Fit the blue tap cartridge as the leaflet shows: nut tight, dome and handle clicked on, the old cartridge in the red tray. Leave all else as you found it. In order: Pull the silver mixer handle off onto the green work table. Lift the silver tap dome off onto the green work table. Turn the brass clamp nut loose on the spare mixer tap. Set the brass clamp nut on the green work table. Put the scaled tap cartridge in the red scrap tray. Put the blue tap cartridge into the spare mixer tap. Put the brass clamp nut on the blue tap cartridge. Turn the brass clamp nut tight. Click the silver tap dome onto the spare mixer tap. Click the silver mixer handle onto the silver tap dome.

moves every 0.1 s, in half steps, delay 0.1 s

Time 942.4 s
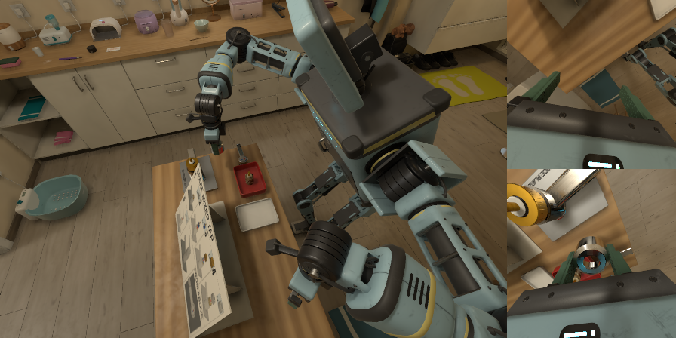C553 R455669409500600501494499600055e481603479 L525647281500600500557500582110e593612249

R420438435499468498500
R416468433500470500500
R430502445501476502500
R450526462500484503500
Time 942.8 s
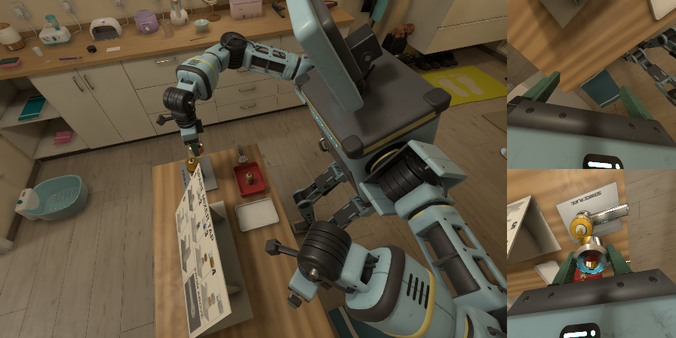C553 R438661395502600502473498596055e477603460 L524648280500600500557500582110e593612249

R474538482498492501500
R491538494
R497528500
R500518500
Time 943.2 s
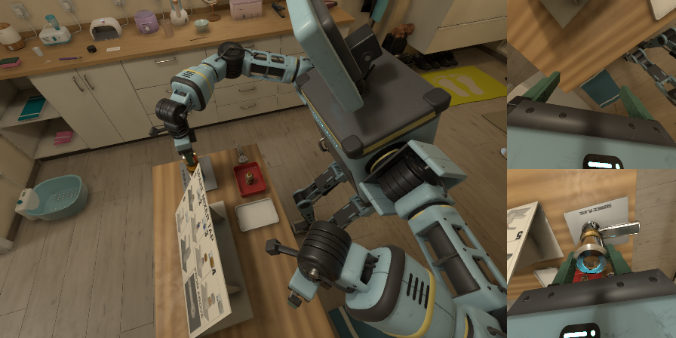C553 R435668392501600501469499595055e475607456 L524648281500600500557500582110e593612249

hold
R501502502
hold
hold
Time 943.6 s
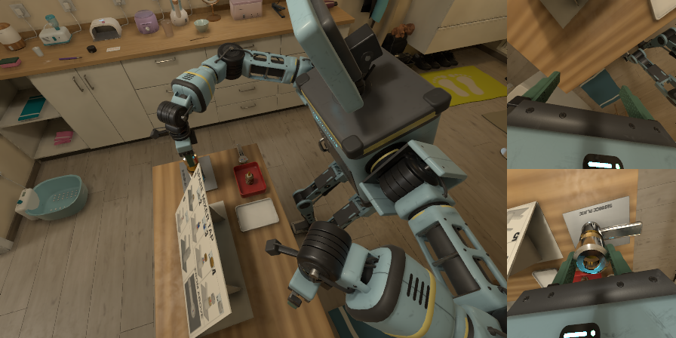C553 R435669392501600501469499595055e475608457 L524648281500600500557500582110e593612249

hold
R500504500
R500510500
R500512500
R500512500
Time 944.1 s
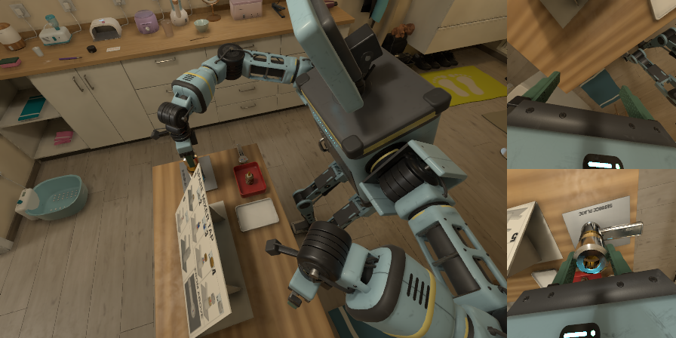C553 R435671392501600501469499595055e475608457 L524648281500600500557500582110e593612249

R500512500
R500512500
R500510500
R500510500
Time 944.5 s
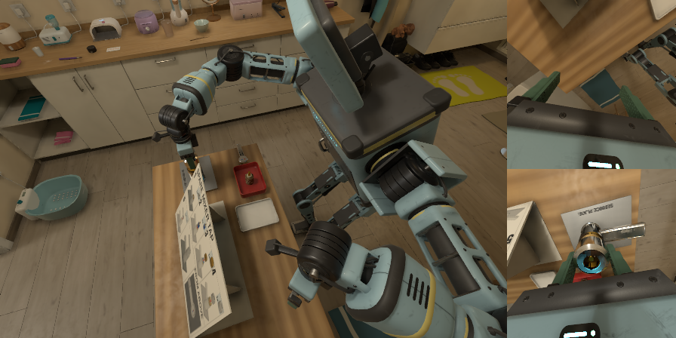C553 R435673392501600501469499595055e475610457 L524648281500600500557500582110e593612249

R500510500
R500512500
R500512500
R500510500
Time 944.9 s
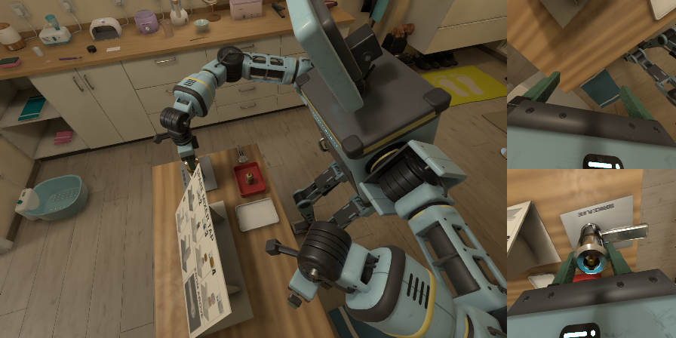C553 R435676392501600501469499595055e475611457 L524648281500600500557500582110e593612249

R500510500
R500512500
R500512500
R500510500
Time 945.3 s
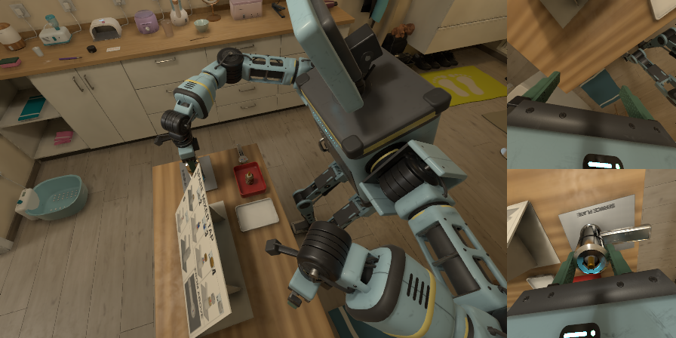C553 R435678392501600501469499595055e475612457 L524648281500600500557500582110e593612249

R502510499e500494497
R500512500e499498496
R500514500
R500520500
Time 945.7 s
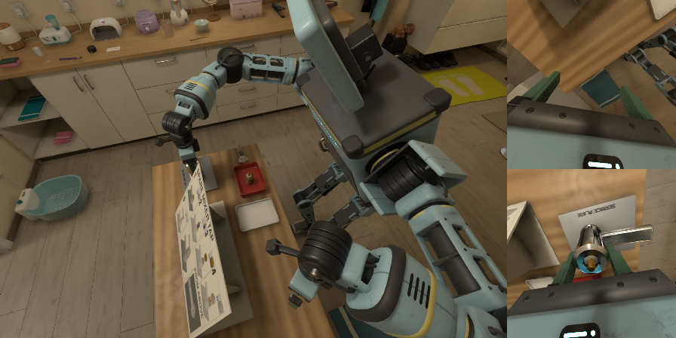C553 R435679392500600501469499595055e475611456 L525647281500600500557500582110e593612249

R500524500
R500528500
R500532500
R502536499
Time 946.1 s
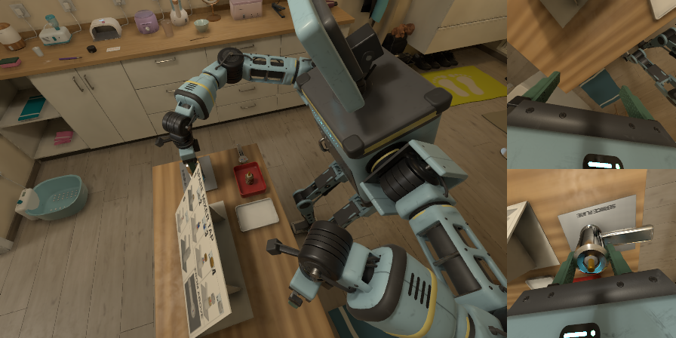C553 R435679392500600501469499595055e475612456 L525647281500600500557500582110e593612249

R497502500500500500500
R499502498
hold
hold
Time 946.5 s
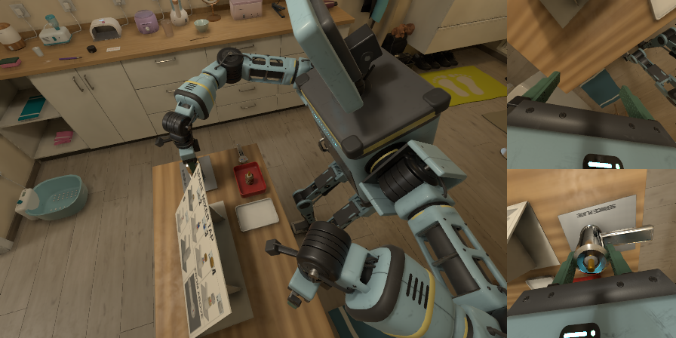C553 R435679392500600501469499595055e475612457 L525648281500600500557500582110e593612249

R499502498
hold
R500500500
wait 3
R499500498500500500521
hold
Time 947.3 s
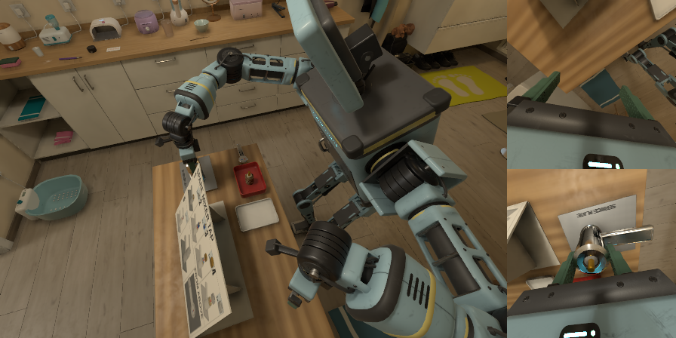C553 R435679392500600501469499595056e475612457 L525648281500600500557500582110e593612249

hold
hold
hold
R501498502
R501494502
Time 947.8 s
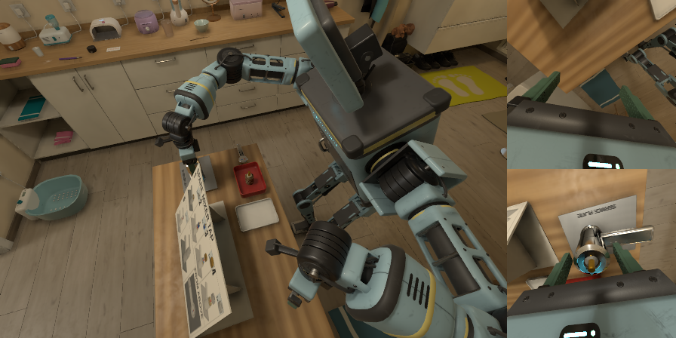C553 R435679392500600501469499595076e475612457 L524648281500600500557500582110e593612249

R501482502502500499500
R502468499
R502458499
R500454500500498500494
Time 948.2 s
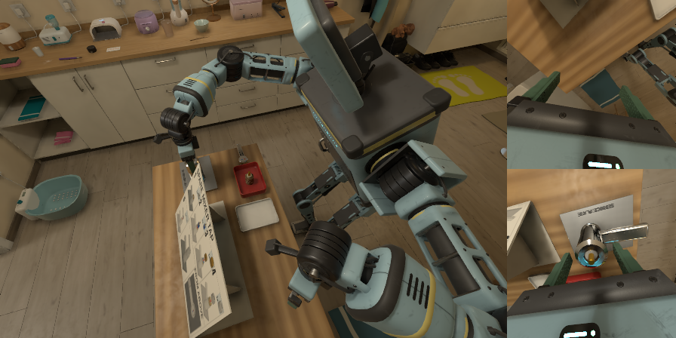C553 R435673392501600501469499595076e475609457 L524648281500600500557500582110e593612249

R517464510500488500500
R545482524500472500500
R575506542500452500500
R598526552499432498500
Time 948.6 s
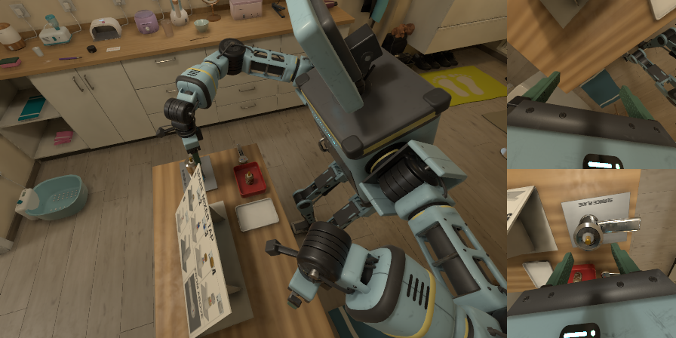C553 R444669397500600501450499587070e477606466 L524648280500600500557500582110e593612249

R609538557500422497500e521508589
R610544558502418499500e522510578
R607552555502418499500
R603564553500418497500
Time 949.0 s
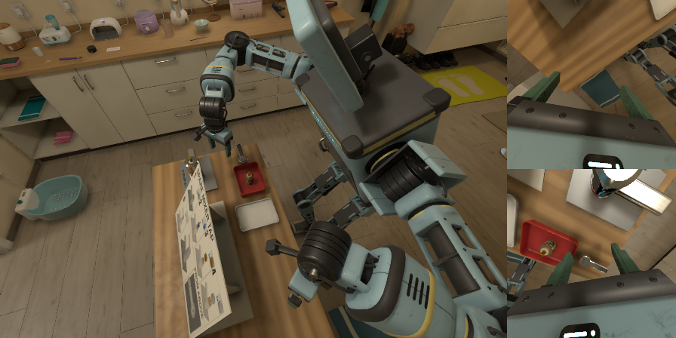C553 R468678410500600502410499543070e481609484 L525648281500600500557500582110e593612249

R585568545500418497500
R562572534500420497500e510532527
R537562520500430497500
R516542508500446497500
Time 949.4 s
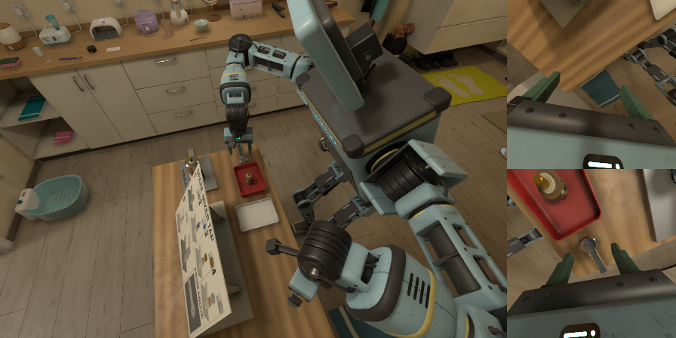C553 R482692418500600501401500485070e483616491 L524647281499600500557500582110e593611249

R507524502500468500500
R500508500500488500500
R500502500
R500500500500500500500
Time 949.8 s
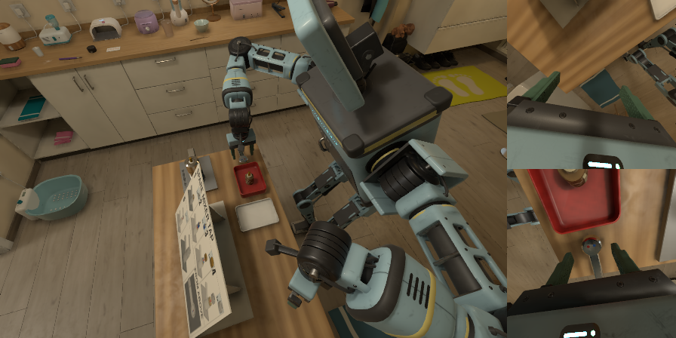C553 R483695418501600501404501471070e483618491 L525648281500600500557500582110e593611249

R500500500
hold
R498502501495500496500
R498504501485500493500
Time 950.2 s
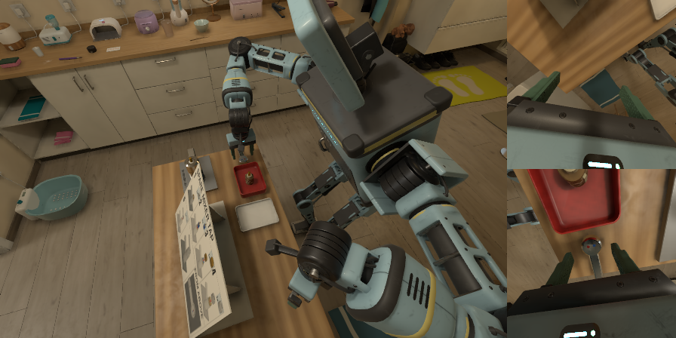C553 R483695418502600500404501470070e484618492 L524648280500600500557500582110e593611249

R498512501480502490500
R500520500479502488500
R500528497484500492500
R504536495
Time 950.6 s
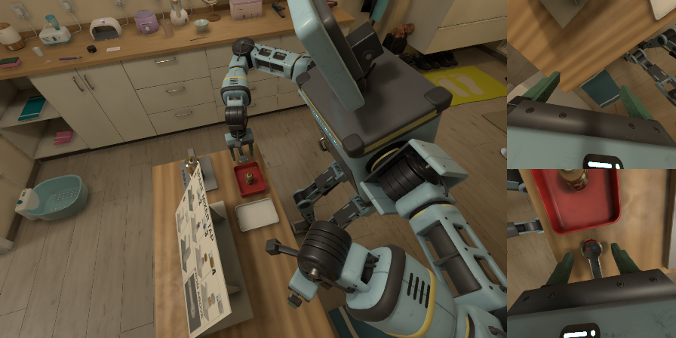C553 R483699418509599486404505471070e487622498 L524648281500600500557500582110e593611249

R504534495
R502522496498500501460
R500510497
R500504500
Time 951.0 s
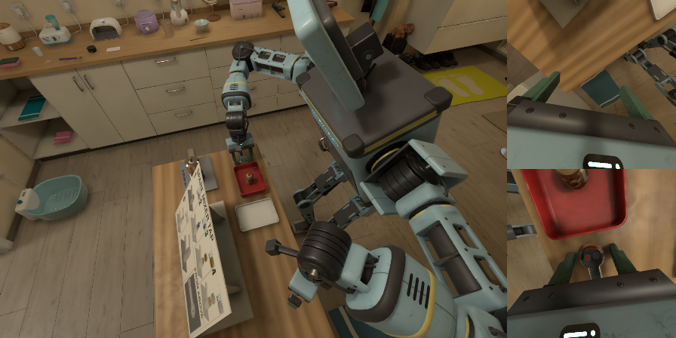C553 R483705417509598485405504471050e487625498 L524648281500600500557500582110e593611249

hold
hold
hold
R500484500e498486497
R497462500
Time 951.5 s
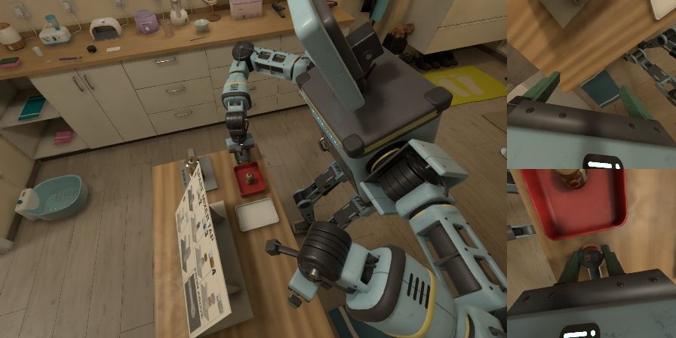C553 R483704417509598485405504471041e487624498 L524648281500600500557500582110e593612249

R490428493501498502500
R479402488
R462394478500498500500
R443398470500498500500e487452472
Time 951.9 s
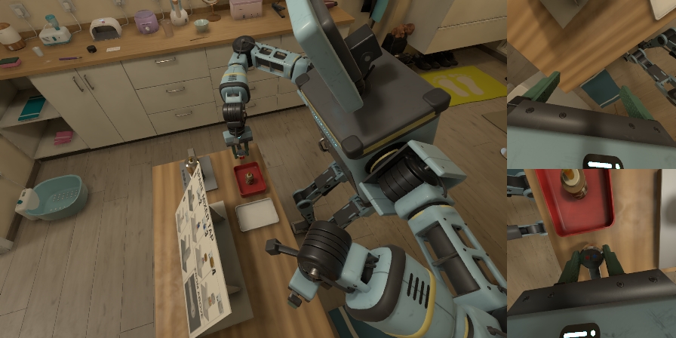C553 R480688415508599485405503470041e487616497 L525647281500600500557500582110e593612249

R426412460501498502500e479456454
R413428452500498503500e475466442
R403444449500498503500e471474430
R397454447
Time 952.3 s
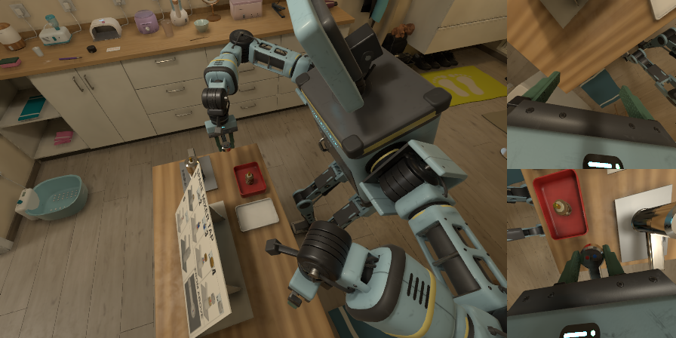C553 R463670406508599485405503468041e481608485 L525648281500600500557500582110e593612249

R397462447500498503500
R403472449
R420486459500498503500
R440500469
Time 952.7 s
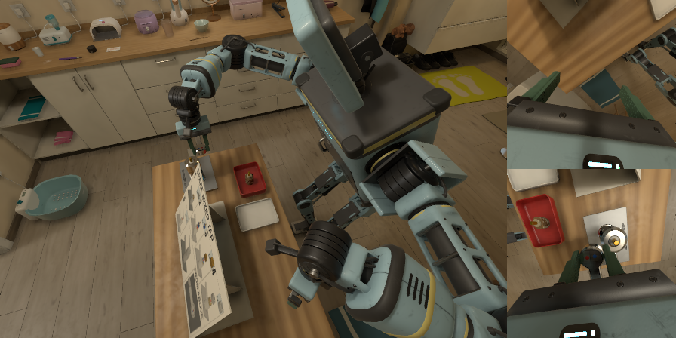C553 R441662394508599485406502467041e476608467 L524648281500600500557500582110e593612249

R467510485
R489514495
R498510501
hold
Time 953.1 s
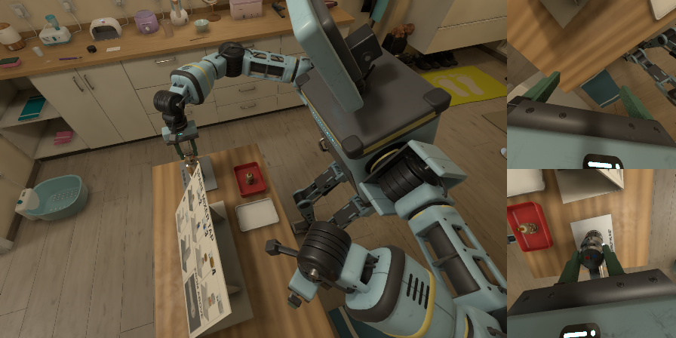C553 R435664391507599485406501466041e475609463 L524648281500600500557500582110e593612249

hold
hold
R500502500
R500506500
R500510500
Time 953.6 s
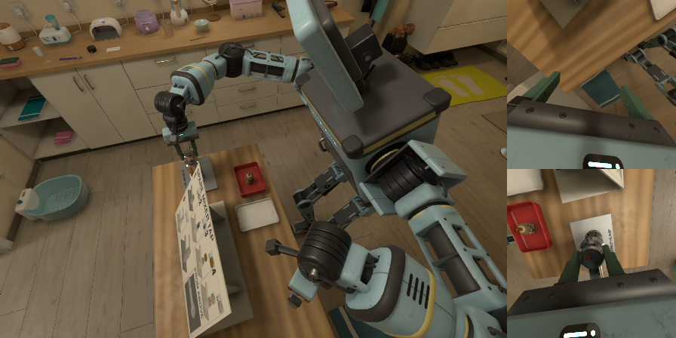C553 R435665391507599485406501466041e475610463 L524648281500600500557500582110e593612249

R500510500
R500510500
R500510500
R501510502
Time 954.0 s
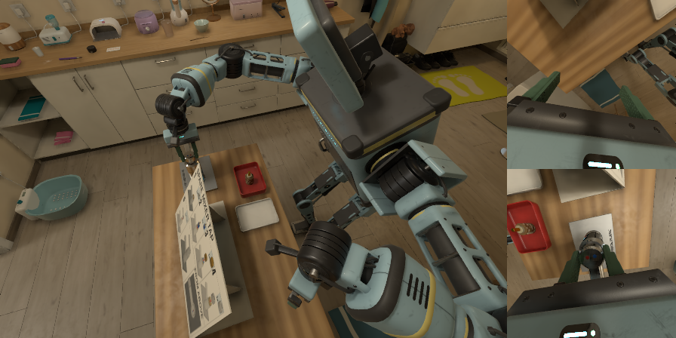C553 R435667391507599485406501466041e475611463 L524648281500600500557500582110e593612249

R500510500
R500510500
R500510500
R500508500
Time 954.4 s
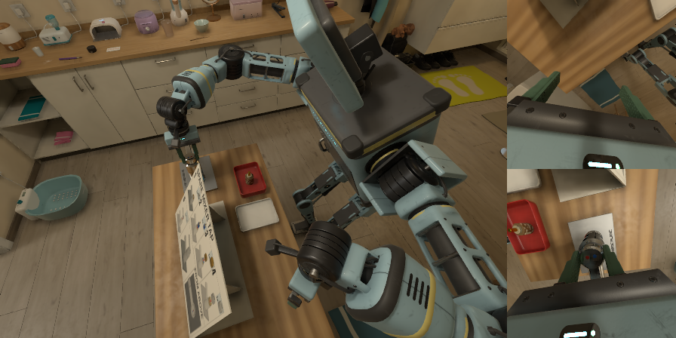C553 R435669391507599485406501466041e475612463 L524648281500600500557500582110e593612249

R500512500
R500516500
R498520501
R498524501
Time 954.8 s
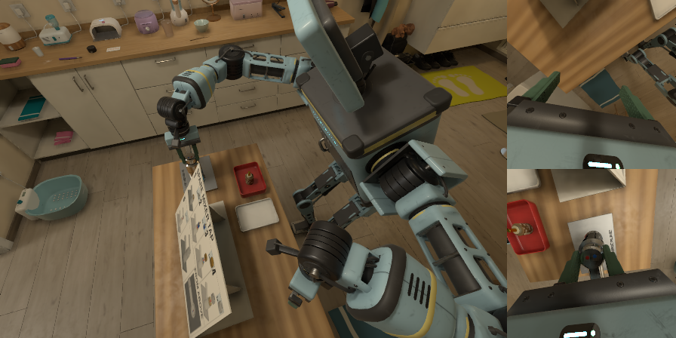C553 R435669391506599485406501466041e475612463 L525648281500600500557500582110e593612249

R498528501
R500530500
R500534500
R500536500
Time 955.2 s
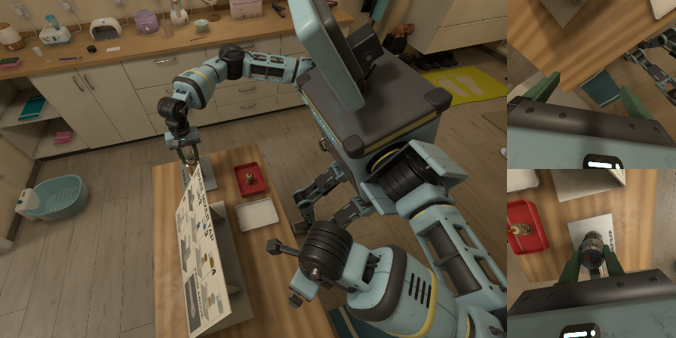C553 R435670391506599484406500467041e475612463 L525647281500600500557500582110e593612249

R497502500502500499500
hold
hold
hold
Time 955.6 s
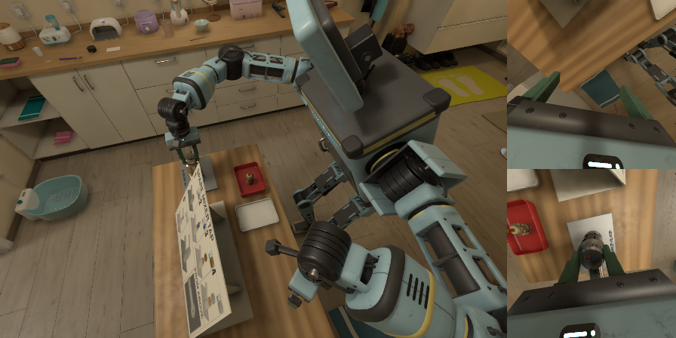C553 R435670391506599485406500467041e475612463 L525648281500600500557500582110e593612249

hold
hold
R500500500500500500500
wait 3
R499500498500500500529
hold
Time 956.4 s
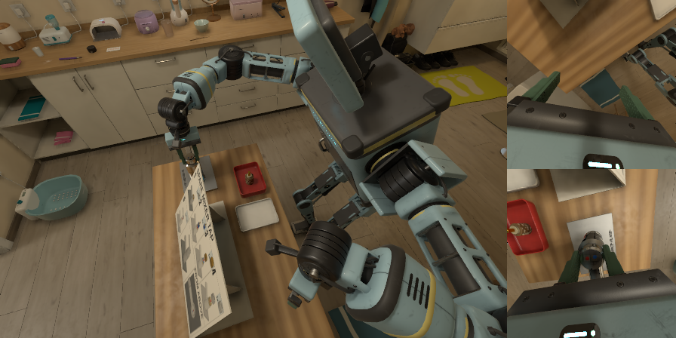C553 R435670391506599485406500467041e475612463 L525648281500600500557500582110e593612249

R500502500
hold
R501500502
R500492500
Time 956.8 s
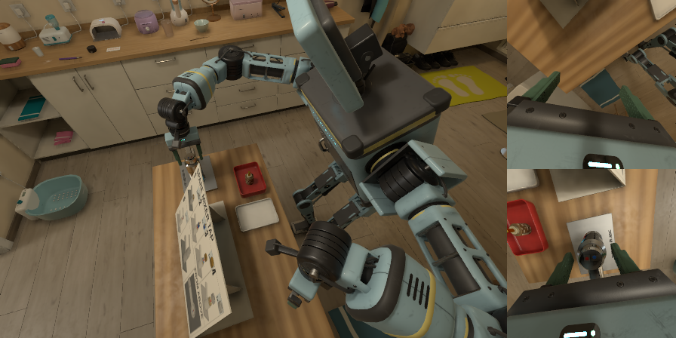C553 R435670391506599485406500467070e475612463 L524648281500600500557500582110e593612249

R500482500500500497500
R501466502
R504454502502500499540
R520446510504500502500
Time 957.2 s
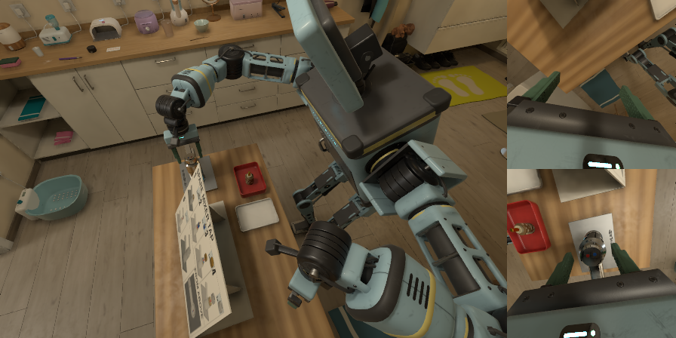C553 R435665391507599485406501467071e475609463 L524648281500600500557500582110e593612249

R544446520507500502500
R572454534510500503500
R589468544512500503500
R588478545514500505500e522468551
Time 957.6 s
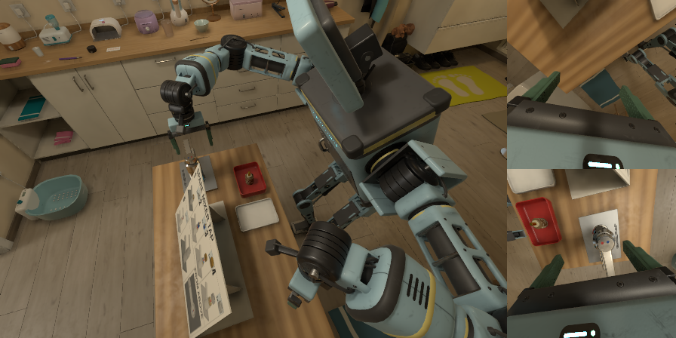C553 R447654397504599491406501467110e479603473 L524648281500600500557500582110e593612249

R574486537515500504500
R553494525511500502500
R532498516508500501500
R514500509
